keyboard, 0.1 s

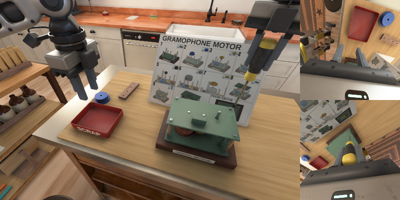R 258 152 312, 0 100 0, 78 0 -63, 29. L -170 233 309, 1 100 0, 30 0 96, 38. Base. Head 18 41. Camera 456, 0 66 76, 100 0 0

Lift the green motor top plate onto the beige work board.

R> a1 s4 e12 x10
